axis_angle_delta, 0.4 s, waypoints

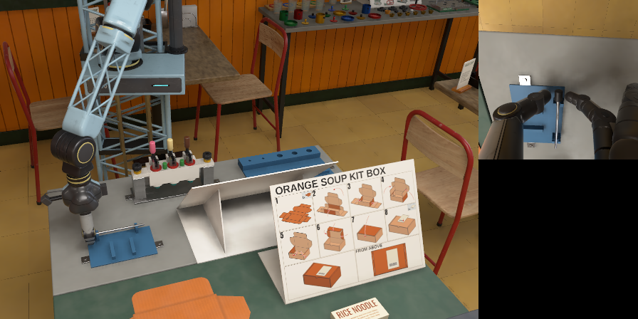R 733 -40 837, 0 1 -100, -97 -24 0, 26, tips 0 -26 176, 30 122 159, 0 24 178, -30 124 157. Base. Camera 1815 248 1786, -83 10 -55, 9 100 3

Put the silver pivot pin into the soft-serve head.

position: 0.0 0.0 -0.6; rotation: 0.37 -0.93 0.07 0.1; gripper: 2.5; thumb: 0.0 0.0 0.0; index: 0.0 0.3 -0.3; middle: 0.0 -0.1 0.0; ring: 0.0 0.0 0.0
base: 0.0 0.0 0.0
